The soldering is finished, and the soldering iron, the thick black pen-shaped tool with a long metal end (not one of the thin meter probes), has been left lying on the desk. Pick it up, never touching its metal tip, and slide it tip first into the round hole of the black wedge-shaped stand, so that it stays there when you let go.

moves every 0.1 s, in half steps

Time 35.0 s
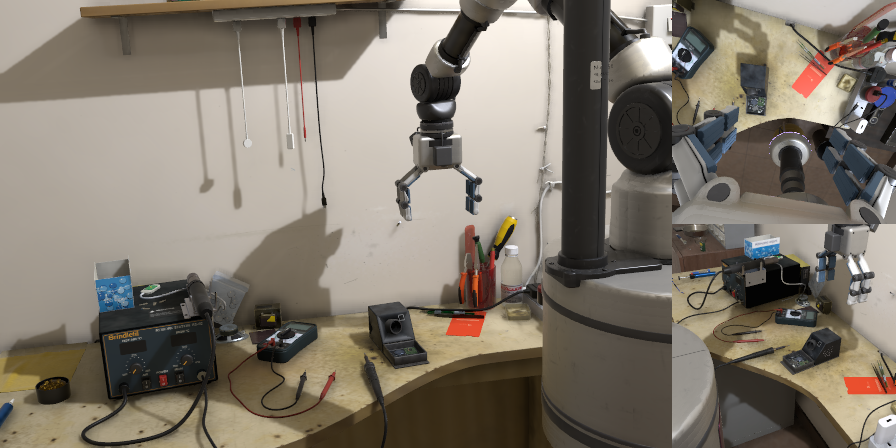C514 R545587618500600500599500514120e576474560

R500500500500500500492
R491504489
R477510472501500499484
R459522450
R445534432503502497488
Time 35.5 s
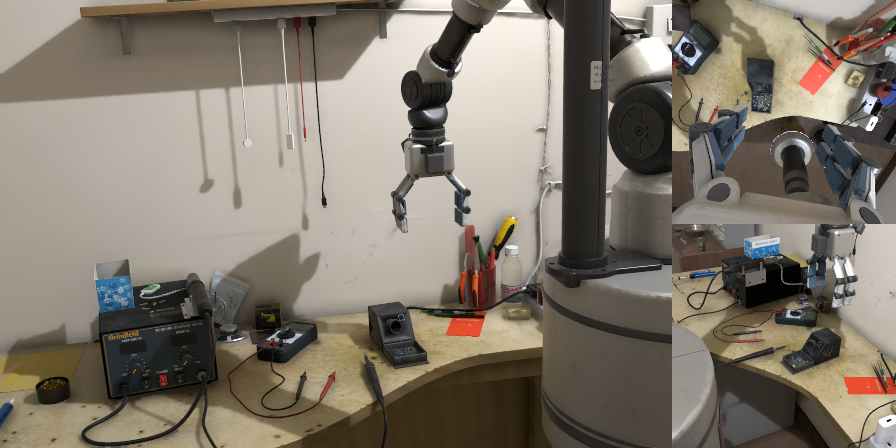C514 R539590611501600501599499514103e573473558

R439544424504502498500
R439548424504500498487
R441552425504500498500
R442556427504500501487
R442560430504500501500
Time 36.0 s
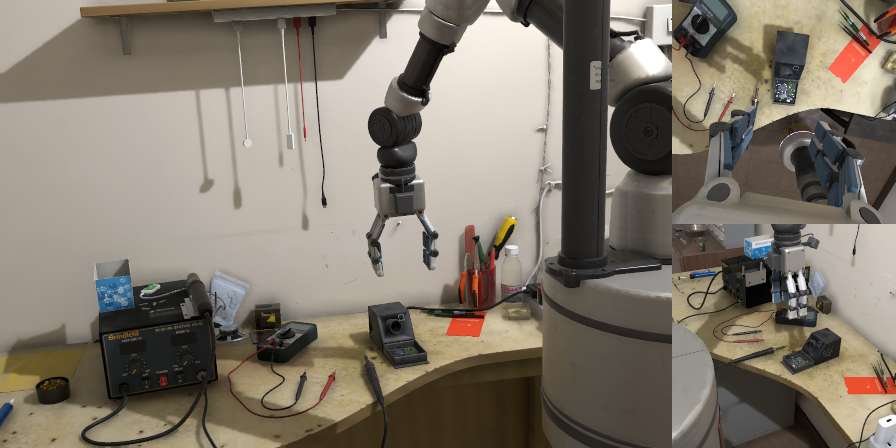C514 R524604591502600505599497513082e560476551

R447564431504500501488
R447570436506500503500
R450574439504498504500
R459574447504498504500
R468568461502500504500
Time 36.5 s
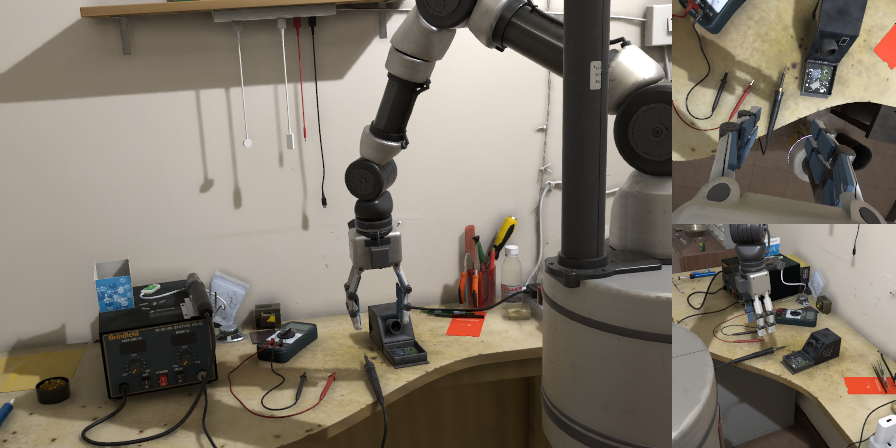C514 R511622576501600510599498514073e546486546

R479558473502502504500
R486546485
R493532493500502503500
R497518500
R500508500
